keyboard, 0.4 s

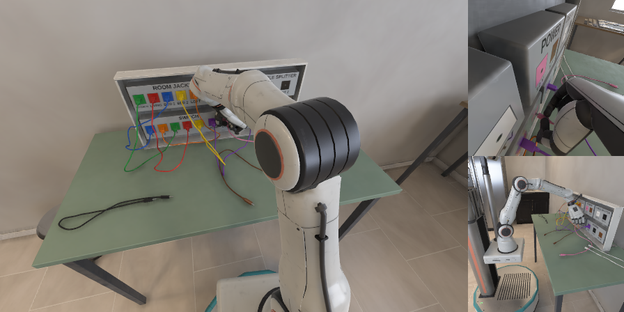R -27 495 692, -28 90 33, 95 20 25, 0, tips 26 53 155, 26 78 157, 9 64 88, -15 61 79, -32 59 72. Base. Camera 583, 0 70 72, 100 0 0

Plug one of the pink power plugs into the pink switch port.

> a1 r2 thumb 0 1 -1 index 0 -1 -1
